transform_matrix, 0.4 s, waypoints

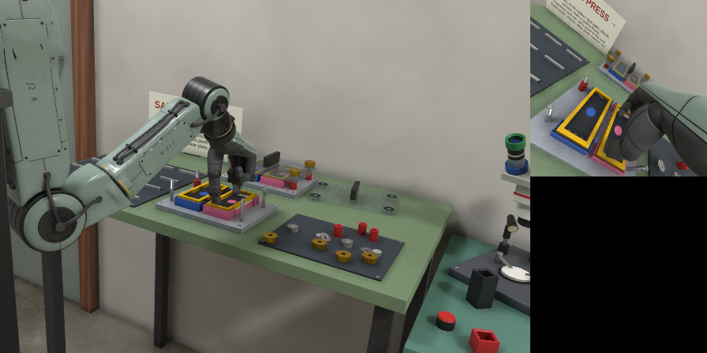R 491 -162 45, 3 -1 -100, 99 -17 3, 40, tips 19 15 149, 19 97 150, 8 52 89, -13 48 79. Camera -491 -542 431, 91 27 -31, 31 -95 8
matrix: 0.169 0.985 0.025 0.491 0.986 -0.169 -0.008 -0.162 -0.003 0.026 -1.000 0.045; gripper: 0.040; thumb: 0.019 0.015 0.149; index: 0.019 0.097 0.150; middle: 0.008 0.052 0.089; ring: -0.013 0.048 0.079

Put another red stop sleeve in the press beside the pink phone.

matrix: 0.169 0.985 0.025 0.494 0.986 -0.169 -0.008 -0.170 -0.003 0.026 -1.000 0.074; gripper: 0.041; thumb: 0.019 0.016 0.149; index: 0.020 0.097 0.150
